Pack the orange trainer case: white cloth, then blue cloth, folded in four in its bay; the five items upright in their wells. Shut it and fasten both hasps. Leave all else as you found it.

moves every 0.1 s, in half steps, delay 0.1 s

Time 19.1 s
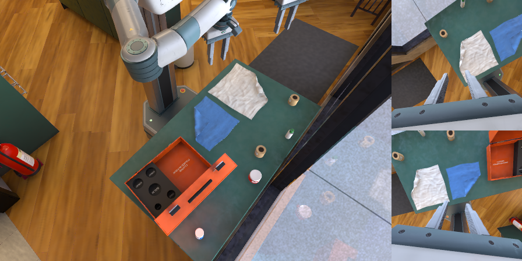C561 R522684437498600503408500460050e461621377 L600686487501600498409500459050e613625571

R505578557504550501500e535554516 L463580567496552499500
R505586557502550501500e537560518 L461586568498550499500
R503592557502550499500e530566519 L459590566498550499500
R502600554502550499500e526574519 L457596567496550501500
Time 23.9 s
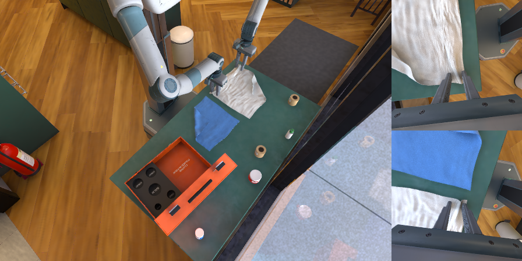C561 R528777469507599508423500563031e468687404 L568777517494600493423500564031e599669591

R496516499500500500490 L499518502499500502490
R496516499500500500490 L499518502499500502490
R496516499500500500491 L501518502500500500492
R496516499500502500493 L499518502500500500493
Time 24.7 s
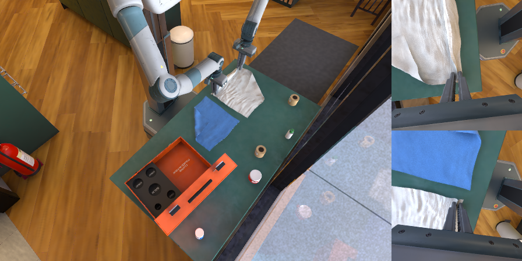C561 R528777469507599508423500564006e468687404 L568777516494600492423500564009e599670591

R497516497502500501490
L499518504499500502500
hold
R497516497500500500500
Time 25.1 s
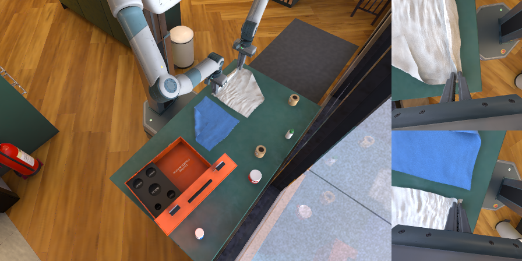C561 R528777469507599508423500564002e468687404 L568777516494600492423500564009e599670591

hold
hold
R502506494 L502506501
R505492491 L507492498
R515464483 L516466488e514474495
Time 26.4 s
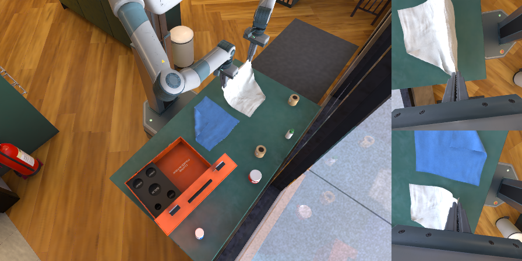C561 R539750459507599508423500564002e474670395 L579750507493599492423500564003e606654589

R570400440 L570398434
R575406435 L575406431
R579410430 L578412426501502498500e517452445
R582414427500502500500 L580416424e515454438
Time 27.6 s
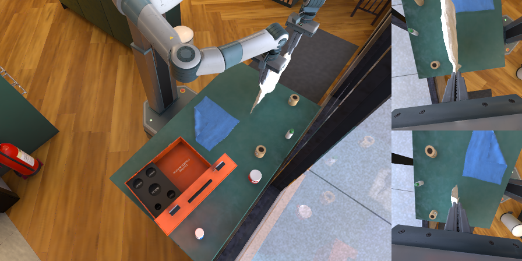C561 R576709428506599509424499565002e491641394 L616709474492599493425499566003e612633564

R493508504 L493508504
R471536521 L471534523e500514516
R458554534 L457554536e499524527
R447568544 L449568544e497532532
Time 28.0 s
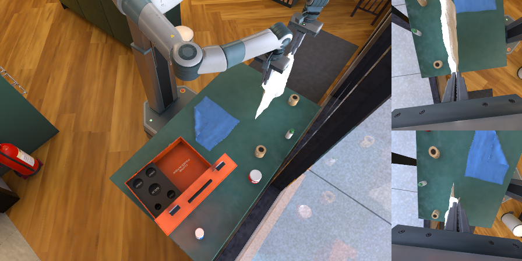C561 R576710428507599508424500565002e490643394 L616710474493599492425500566003e612634565

R441574548 L443574549e496538536
R438578552 L439578550e494542536
R436578553 L436578553e494540538
R435578555 L435580555
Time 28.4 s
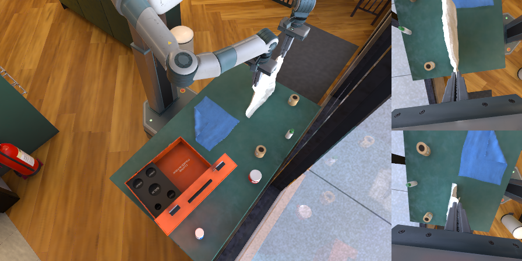C561 R569720434507599508424500565002e487649393 L609720481494599492424500566003e612638570

R433580555 L435580555
R433580555 L433580555
R433580555 L433580555
R433580555 L433580555
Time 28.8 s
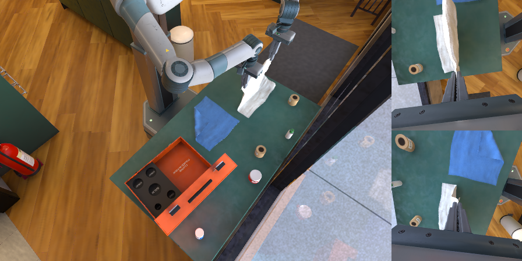C561 R557735444507599508424500565002e481659393 L598735490494599492424500566003e610646578

R435580555 L433580555
R435580555 L433580556
R435580555 L435578555
R433580555 L435578555
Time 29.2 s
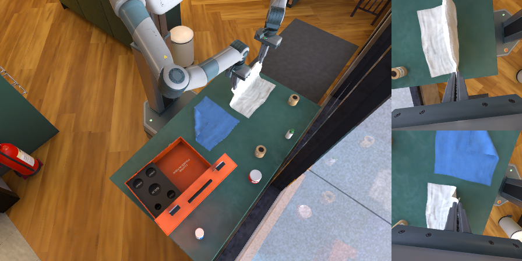C561 R549746452507599508424500565002e478666395 L589746498494599492424500566003e608652583

R435578555 L435578555e482542522
R438574552 L438574552e482538520
R443568549 L441568548
R446562546 L447562544
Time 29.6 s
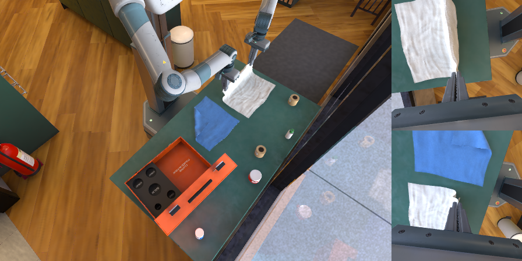C561 R539759460507599508424500565002e473676398 L579759507493599492425500566003e605659587

R449556542 L451556543
R457548536 L457546536
R466536528 L466536528
R477522517 L477522517
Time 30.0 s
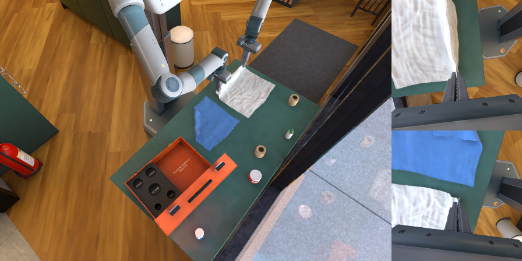C561 R531768467507599508424500565002e470683401 L571768513493599492424500566003e602664590

hold
hold
hold
hold
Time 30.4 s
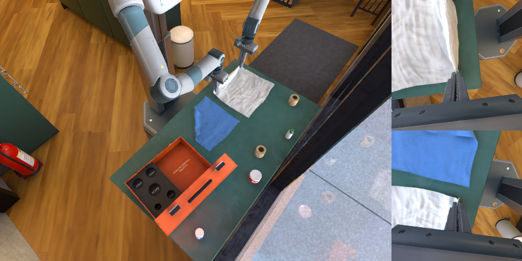C561 R528771469507599508424500565002e469685402 L569771515493599492425500566003e601666591

R498498501500502500500
R498498501500502500528 L498498499500500500528
hold
L498498499
hold
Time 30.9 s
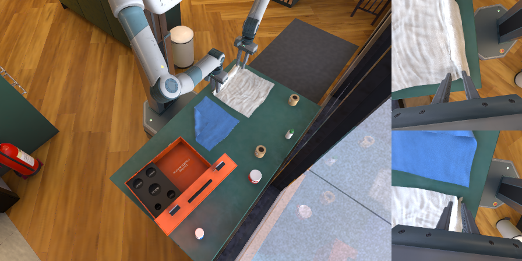C561 R528771469507599508425500566030e468685403 L569772515493599492424500566031e601666591

R498496499 L498496501
R498486499 L498484501
R498470499500500500520 L498470499500500500520
R502448494e511470482 L505446497
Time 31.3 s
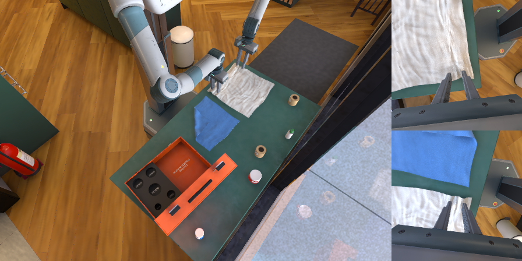C561 R528770469507599508425500566034e469685403 L569771516493599492425500566031e601666591

R507430483e513458475 L517430492
R525426455e512444464 L547424480
R541432426 L575432468
R552442406 L596442460
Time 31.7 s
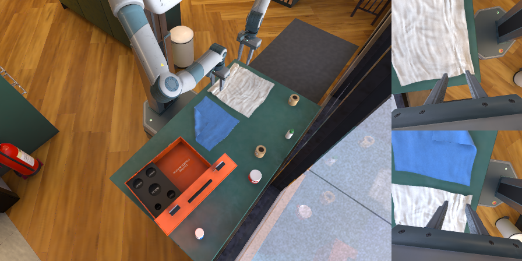C561 R531760466507599508425500566050e470680399 L573760514493599492424500566051e603661593

R553452402 L601450457
R545462419 L583460462
R530472442 L559472472
R517482469 L531484486
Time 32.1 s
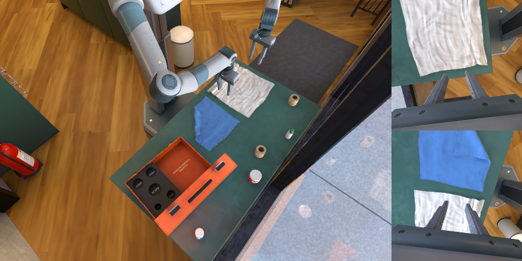C561 R539753451506599508425499566050e470671393 L588753508493599492425500566051e606654591

R506492485 L514490493
hold
hold
hold
R499508502500498500500 L494508498e501502488
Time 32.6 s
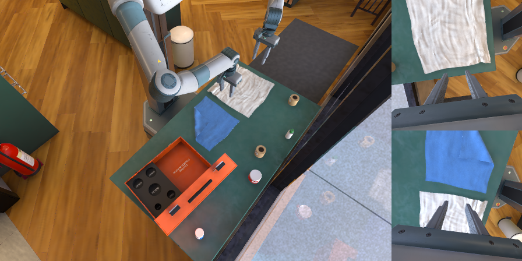C561 R541752448506599508425499566050e470669392 L591752506493599492424500566051e606653590

R503520505 L489520495500498500500e500508484
R510542509500496500500 L480540488500496500500
R515562512498494499500 L472560482500494500500
R519576515501492498500 L466574480500492500500
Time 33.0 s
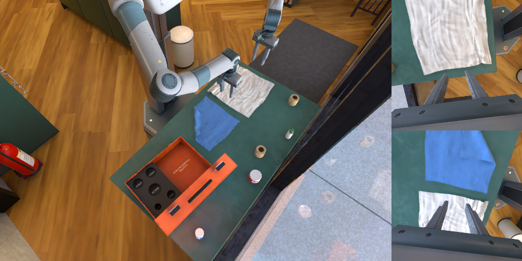C561 R542754449506599508424499565050e471670393 L590754505493599492424500565051e606654588

R519578515501492498500 L466578479501492498500
R516570510 L473570484
R508560508 L480560488
R505550505 L488552492498498499500
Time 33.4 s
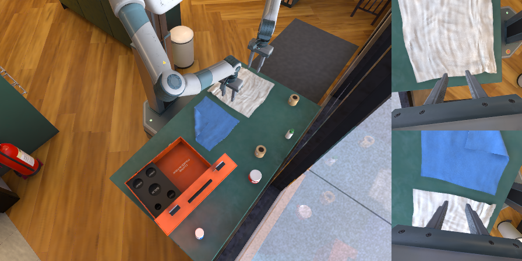C561 R545767451506599509421499562050e474676398 L585767502493599492421500562051e604662583

R501546504 L491546495
R501540502 L497540497
R499532502 L497532497
R498520501 L498520499
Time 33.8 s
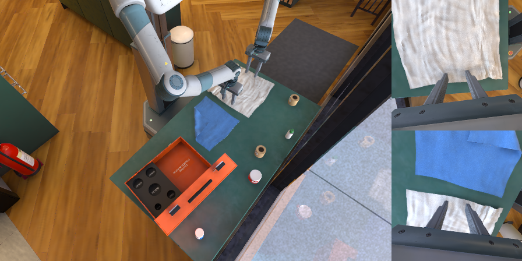C561 R546775452506599509421500561050e475681402 L584776501493599492421500561051e602668580

hold
R496506501500498500490 L498506501500500500490
R498506501500498500490 L498506501500500500490
R498504499500500500490 L498506501500500500490
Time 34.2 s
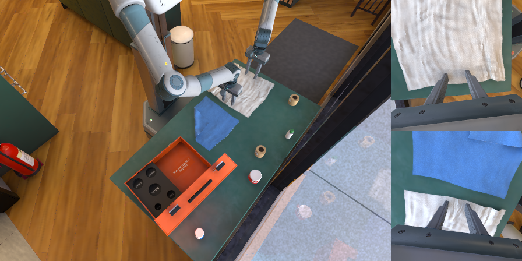C561 R546777452507599508421500561040e475681403 L584777501493599492421500561041e602668580

R498504499500500500490 L498506501500500500490
R498504499500500500490 L498506501500500500490
R498504499500500500490 L498506501500500500490
R496504499500500500490 L498506501500500500490
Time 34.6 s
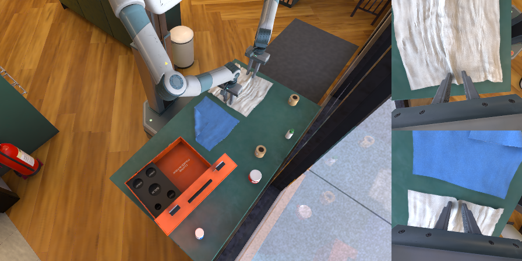C561 R546777452507599508421500561020e475681403 L584777501493599492421500561021e602668579

R496504499500500500490 L498506501500500500490
R496504499500500500492 L498506501500500500490
R496504499500500500495 L499506502500500500494
L499506502500500500494
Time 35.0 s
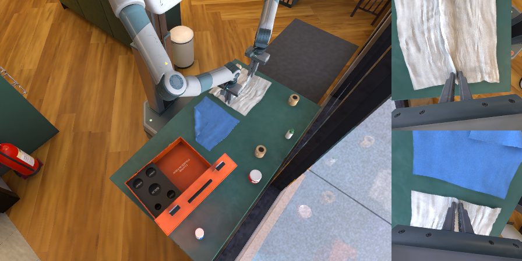C561 R546777452507599508421500561009e475681403 L584777501494599492421500561012e602668579

hold
hold
hold
hold
hold
R498504499
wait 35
R494494498500504500500 L501496496500504500500
R490480497500510500500 L504482486500508500500
R481450495500520500500 L508456469500518500500
R473420491500530500500 L514428450500526500500e520460458
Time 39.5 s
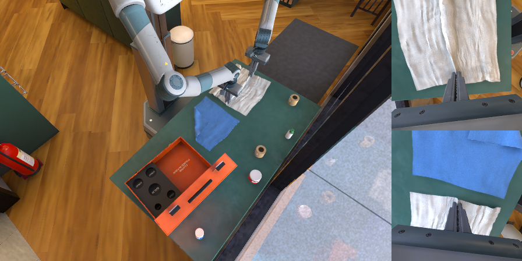C561 R545776452506599508422500562002e474681402 L584776500493599492422500562003e602668579

R466398489500538500500 L516408432500534500500e524446440
R463394490500544500500 L516402417501540498500
R469410492500548500500 L516410409501544498500
R479430494498548499500 L511422406498548499500
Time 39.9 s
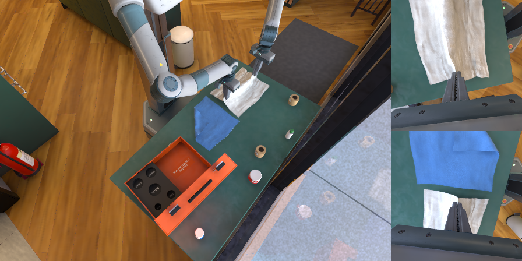C561 R541763451508599507435500576002e469677397 L587764491492599493433500574003e605661572

R485448496498548499500e492490490 L507438405498550499500
R486454496498548501500 L504446402498550499500
R486456496498550501500 L501452397496550499500
R486456498498550499500 L499454396496550499500
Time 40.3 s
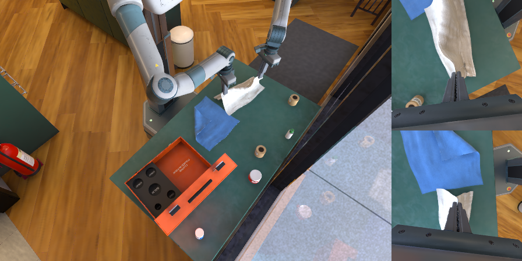C561 R538752449510599503457501590002e467675394 L589753476491599495455501589003e607655558

R484458498498550499500 L500454394496550499500
R485458500498550499500 L499454396498550499500
R485458500498550501500 L501454395496550499500
R486458498496548501500 L501456397496550499500
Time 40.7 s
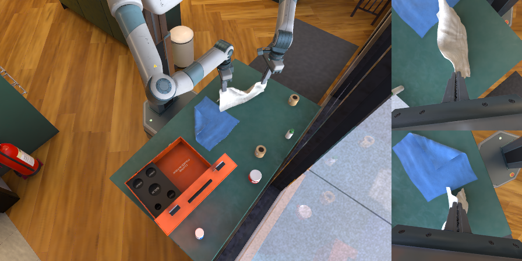C561 R536746449510599500484502599002e466675394 L590746459490599496481502598003e605652543

R486458498496548499500 L503456395496550499500e462476395
R486458498496548499500 L500456399496550499500
R485460500498546499500 L501456403497546497500
R488462499498542499500 L501460413497542497500
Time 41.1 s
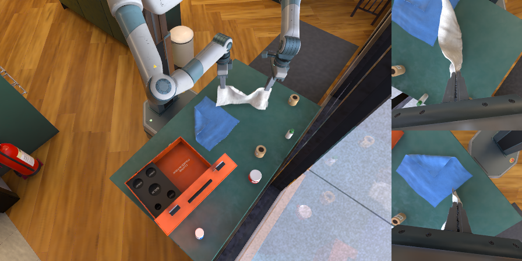C561 R534738448510599495514504599002e466676394 L591739440488599498512504599003e598648522

R489470501498532501500 L500468432499534498500
R493480502498524501500 L500480454498524499500
R499498510 L503496482
R503514521496506501500 L508512508494506500500
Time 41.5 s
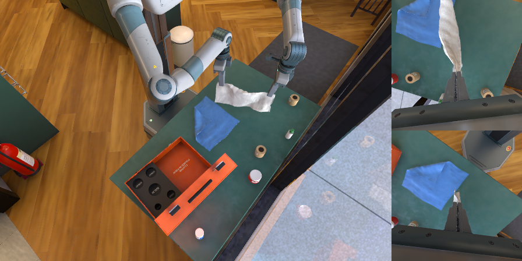C561 R533734448509599493530505595002e467676395 L591734430489599499529504596003e593646513

R510536540491502502500 L513534535491502502500
R516552556489502503500e555530550 L518550555487500503500
R521562568486502505500e572518555 L521564568486498505500
R524566571486502505500e579512559 L522568572486498505500
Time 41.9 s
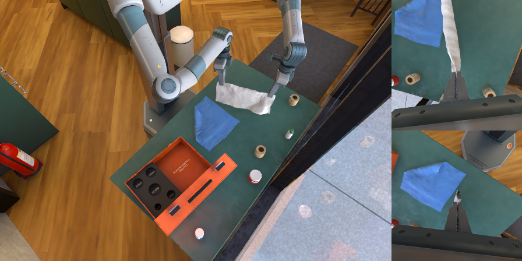C561 R534740454507599488533509594002e474680402 L593740434488599495532509594003e597651522

R526568573487500503500 L525570575488498505500
R525570575489500503500 L523570577491498504500
R524570579491500502500e560532578 L524570579491500504500e517538577
R524570579493500502500e565516575 L524568581493500502500
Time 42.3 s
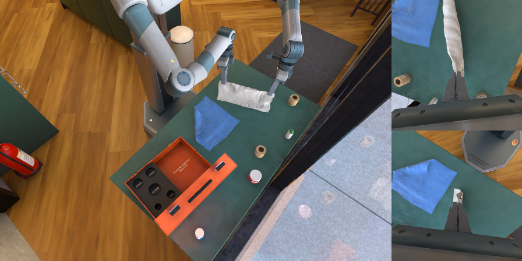C561 R539751466504598481533516593002e485684413 L597751445485598488530516594003e601657536

R524570581493500502500e562514577 L526570581493500502500
R526568580494500500500e557520582 L526568581493498502500
R524562579494502500500 L525564577493498502500
R525556575 L523556575493498502500
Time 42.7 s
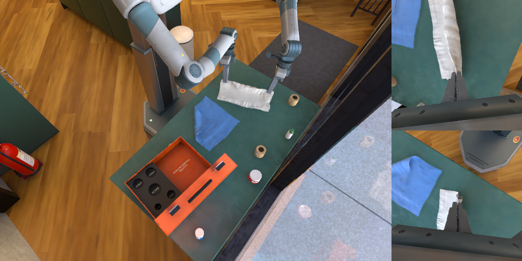C561 R543763478503597477533521592002e495687426 L601763458484597484530520593003e602662548

R521550574496500501500 L522548572
R521544570496500501500 L521544570496500501500
R517534560 L517536560
R514526547 L514528549498500501500
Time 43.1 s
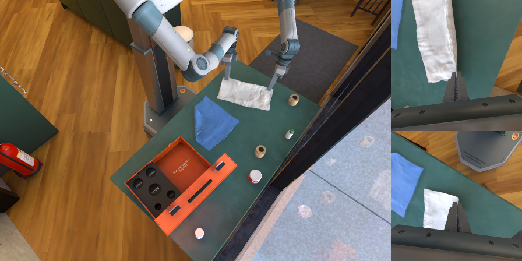C561 R547771490502597474533524591002e500691440 L605771470483597481529523593003e602666558

R509514529 L509514529
L502506515
L499500504
hold
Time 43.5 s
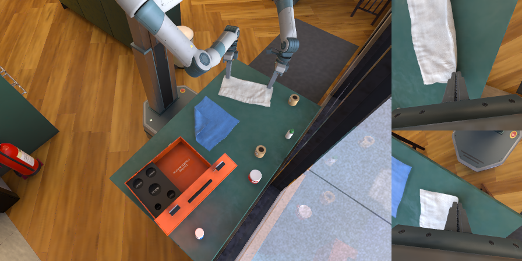C561 R549774495502596474533524591002e501692443 L607774475482596480529524593003e602667561

hold
hold
hold
L498496501
L498496501
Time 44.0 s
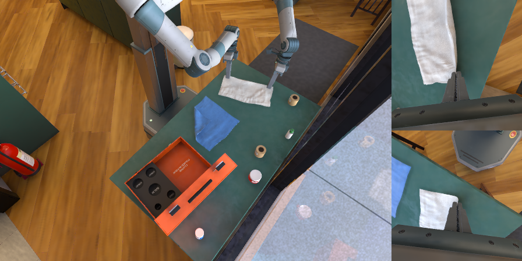C561 R549774495502597474534524591002e501692443 L607774475482596481529524593003e602667561

hold
hold
R498500499500500500528 L498498501500500500528
hold
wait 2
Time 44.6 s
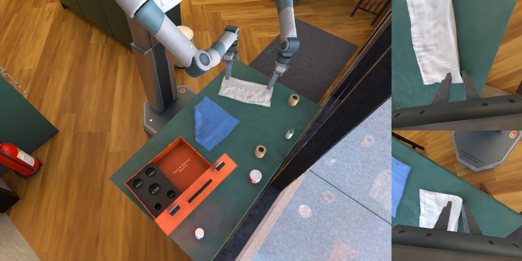C561 R549774495502597474534524591030e501692444 L607774475482596481529524593031e602667561

R498496501 L498496499
R497486503 L498486501501500498500
R498472506502500499500 L498472506503500497500
R501450504507500498500 L497450510505502497500
R502436501509496496500 L494436515509500498500e517460505
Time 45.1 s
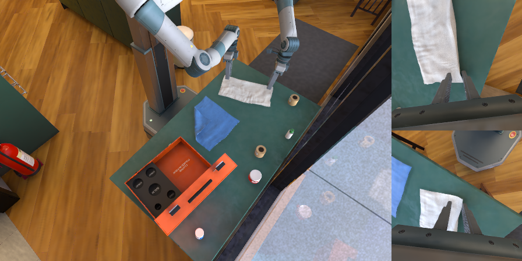C561 R549772495502597474533524591030e501692443 L607773475483597481529524593031e603666562

R504438485512486495500 L488438513510490501500e516462500
R504452468510472492500 L483452510512478503500e512470501
R505468450510462492500 L477466508512466508500e506484500
R506476438511456490500 L472474505512460509500e504490501
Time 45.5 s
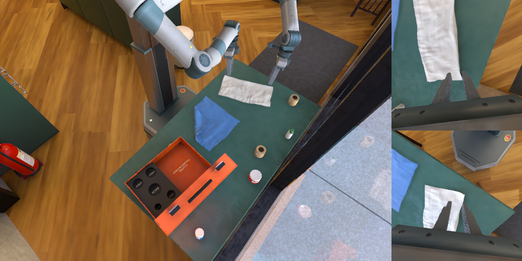C561 R550763494506598480528518594030e501688436 L606764478484598485525519595031e605660563

R507480429513454491500 L467478506511456511500e502494501
R507482427513454491500 L465480505511456511500
R505482427513454491500 L464480505511454511500
R505482427513454491500 L464482505511454511500
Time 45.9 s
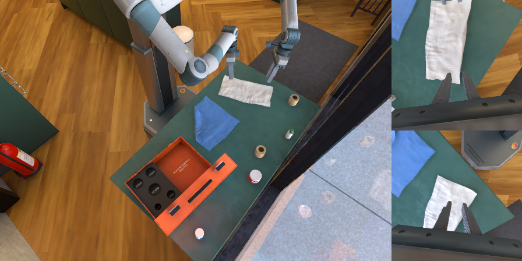C561 R551760483515598489505511599030e496682421 L602760478482597487502514599031e606659564

R505482427513452491500 L463484507511454511500
R505482427513452491500 L463486507511456511500
R507484429511452490500 L464486509511456511500
R510486432511454490530 L464488511510456511530
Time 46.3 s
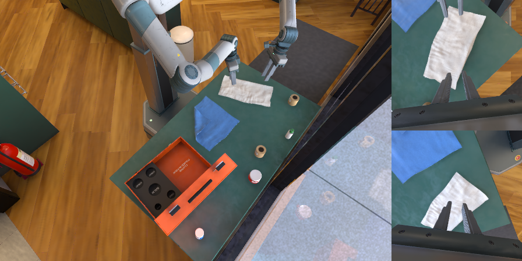C561 R553758472521598500479504598030e487675407 L597758479479597488476507597031e606659566

R514490442510454492500 L466490511508454510500
R517494451508452494500 L466494511504454507500e500502523
R520496464505452495500 L468496512501452504500e500502529
R520498470503450495500e507462483 L469498514499452502500e499502535
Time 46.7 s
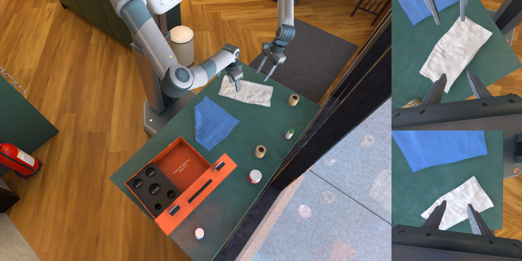C561 R555756461523596512452500588060e480666397 L591756481477596486450500587061e606659570

R521500477503452497500 L469500516498452501500e498506539
R521502477503450497500 L469502516497452503500
R522504479502450499500 L468504518497452503500
R524504480502450499500 L468504518497452503500
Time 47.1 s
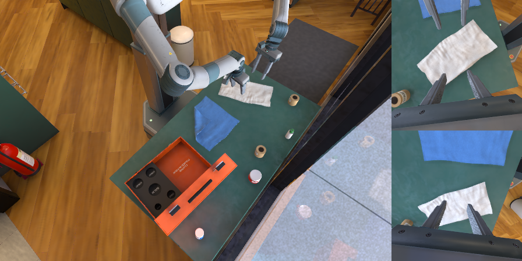C561 R558756458521596519433500574060e482662395 L587757483480596480431501573061e606659575

R526506482502450499500 L470504519498452501500
R526506482502452499500 L472504519498454501500
R524504482501454498500 L473504517499456502500
R521504483501458498500 L475504516499460502500
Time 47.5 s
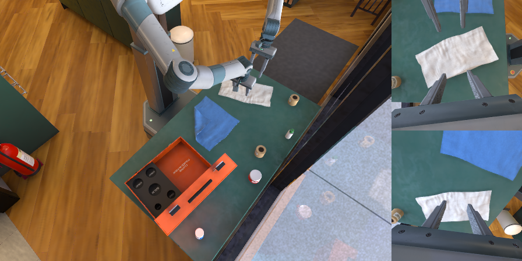C561 R563758454515595526415499553060e485660397 L583758486485595474415501552061e604662582

R516502488501466498500 L478504513499470502500
R509502490501476498500 L485502510500478500500
hold
hold
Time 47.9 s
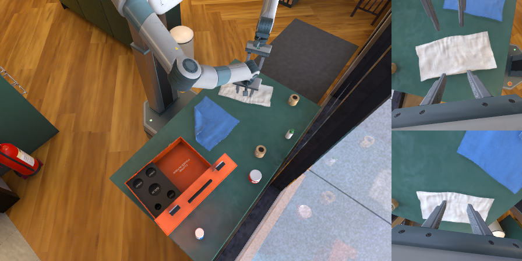C561 R566759452510595529406500535060e489660399 L579759488489595471406500535061e603665586

hold
R498498499
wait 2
R500506506502500499500 L495508495496500501500
R502518515507500498500 L492518485493500502500
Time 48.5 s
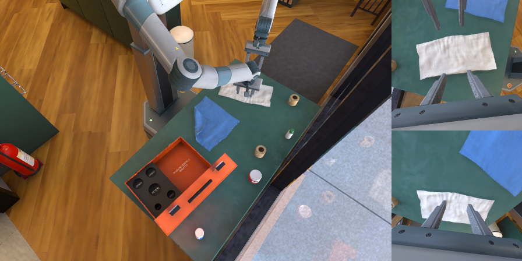C561 R566759452510595529405500532060e489660399 L579759488490595471405500533061e603665586

R505536526514500495500 L486536474488500505500
R509550538516500494500 L483550462484500506500
R508556533516500494500 L485556465484500504500
R505554526 L485556471489500503500
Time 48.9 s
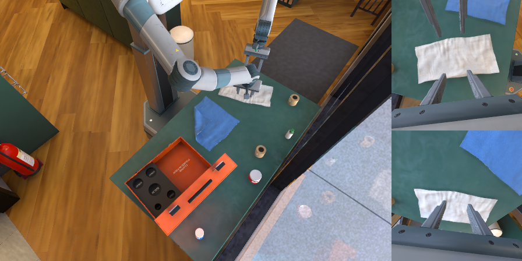C561 R567763455511593534405500532060e488665401 L578763485488593466405500533061e601669585

R502550515 L490550483
R499546510 L494546490e489522480
R498542506 L495542497e490518483
R497536503 L497536497e492516485
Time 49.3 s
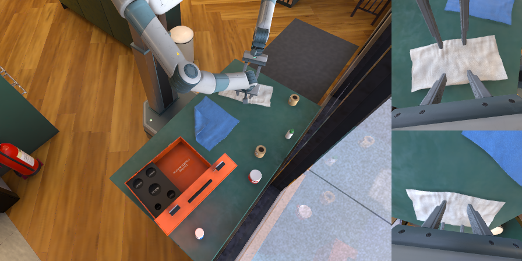C561 R569772459513591538405500532060e488672406 L576772481486592462406499533061e598674583

R498524501 Le494512490
L498510499
L498508501
R498508499500500500490 L498508501500500500490
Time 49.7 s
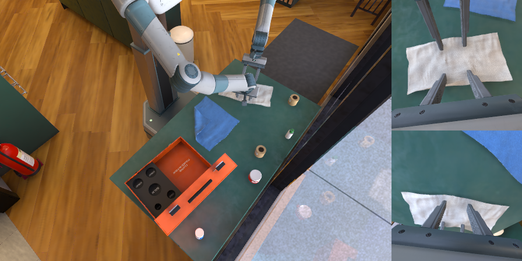C561 R569776459513591538405500532060e489675408 L576776481487591461405500533061e597676582

R496508499500500500490 L498508501500500500490
R496506499500500500490 L498508501501500498490
R496508499500500500490 L498508501501500498490
R496508499500500500490 L498508501502500499490
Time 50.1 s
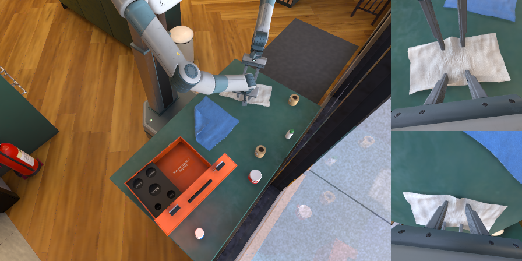C561 R569776459513591539405500532047e489675408 L576776481486591461405500533044e597676582

R496508499500500500490 L498508501502500501490
R496508499500500500490 L498508501502500501490
R496508501498500499490 L499508502501500498490
R496508501498500499490 L499508502501500498490
